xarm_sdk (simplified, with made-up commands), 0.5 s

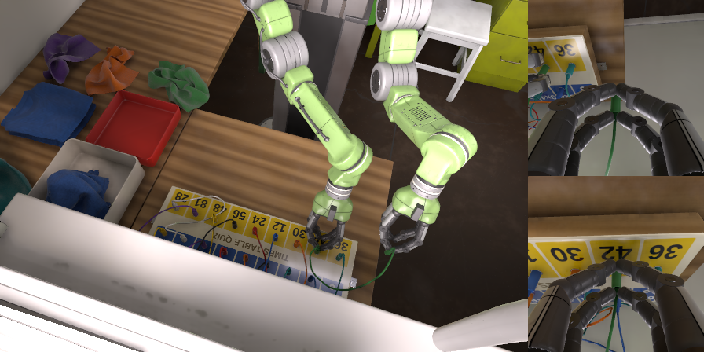R 584 170 72, 51 0 -86, 1 100 0, 0, tips 18 -6 146, 18 7 146, -18 9 147, -18 -8 147. L 569 324 163, 47 -5 -88, 10 99 -1, 0, tips 18 6 147, 18 -7 147, -18 -9 147, -18 9 147. Base. Camera 911 99 942, -46 -13 -88, -30 95 2
right.set_servo_cartesian([584.3, 169.6, 71.9, -180.0, 30.6, 179.6])
right.set_gripper_position(0)
right.move_thumb(18.3, -5.8, 146.4)
right.move_index(18.4, 6.8, 146.3)
right.move_middle(-18.4, 8.7, 147.2)
right.move_ring(-18.4, -8.1, 147.3)
left.set_servo_cartesian([569.0, 323.8, 162.9, -179.6, 28.4, 174.3])
left.set_gripper_position(0)
left.move_thumb(18.3, 5.8, 146.7)
left.move_index(18.4, -6.5, 146.6)
left.move_middle(-18.4, -9.4, 147.3)
left.move_ring(-18.4, 8.6, 146.9)
base.move(0.0, 0.0, 0.0)

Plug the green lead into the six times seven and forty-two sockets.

right.set_servo_cartesian([584.7, 169.7, 73.8, -180.0, 30.8, 179.6])
right.set_gripper_position(98)
right.move_thumb(18.3, -17.6, 146.4)
right.move_index(18.4, 17.3, 146.2)
right.move_middle(-18.4, 17.7, 146.1)
right.move_ring(-18.4, -17.2, 146.2)
left.set_servo_cartesian([572.1, 319.7, 162.8, -179.6, 28.4, 174.3])
left.move_thumb(18.3, 2.4, 144.7)
left.move_index(18.4, -1.0, 143.9)
left.move_middle(-18.4, -1.7, 144.5)
left.move_ring(-18.4, 1.2, 144.1)
base.move(-0.2, 0.0, 0.0)
